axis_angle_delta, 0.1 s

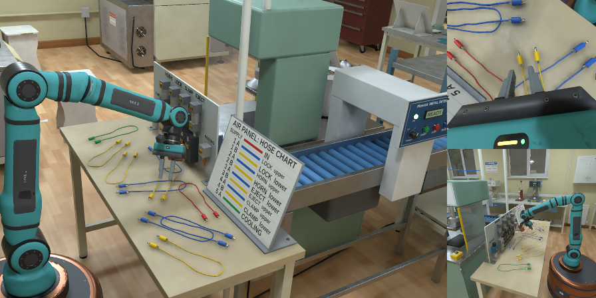R 530 -203 78, -40 -25 -88, -54 84 1, 26. Camera -533 -1411 984, 68 59 -44, 68 -73 5

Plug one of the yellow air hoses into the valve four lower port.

position: -0.2 -0.6 -1.3; rotation: -0.58 0.35 0.73 0.8
